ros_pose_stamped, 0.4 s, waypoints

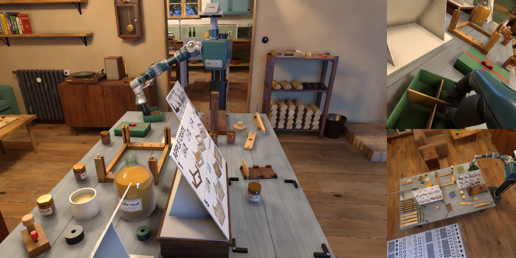R 578 -295 54, -8 26 -96, 86 51 6, 0, tips 15 39 124, 24 51 125, 6 53 125, -10 43 56, -22 42 51. Base. Camera 1994 654 656, -84 -36 -40, -39 92 -1
pose: {position: {x: 0.5783, y: -0.2950, z: 0.0536}, orientation: {x: -0.488, y: -0.862, z: -0.093, w: 0.101}}
gripper: {position: 0.0000}
thumb: {thumb_x: 0.0149, thumb_y: 0.0391, thumb_z: 0.1237}
index: {index_x: 0.0243, index_y: 0.0514, index_z: 0.1255}
middle: {middle_x: 0.0058, middle_y: 0.0534, middle_z: 0.1250}
ring: {ring_x: -0.0099, ring_y: 0.0434, ring_z: 0.0557}
little: {little_x: -0.0216, little_y: 0.0415, little_z: 0.0514}
base: {forward: 0.0000, left: 0.0000, turn_left: 0.000}

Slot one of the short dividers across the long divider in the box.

pose: {position: {x: 0.5788, y: -0.2957, z: 0.0443}, orientation: {x: -0.488, y: -0.862, z: -0.093, w: 0.101}}
thumb: {thumb_x: 0.0174, thumb_y: 0.0519, thumb_z: 0.1189}
index: {index_x: 0.0224, index_y: 0.0452, index_z: 0.1234}
middle: {middle_x: 0.0058, middle_y: 0.0482, middle_z: 0.1220}
ring: {ring_x: -0.0103, ring_y: 0.0428, ring_z: 0.0558}
little: {little_x: -0.0210, little_y: 0.0410, little_z: 0.0518}
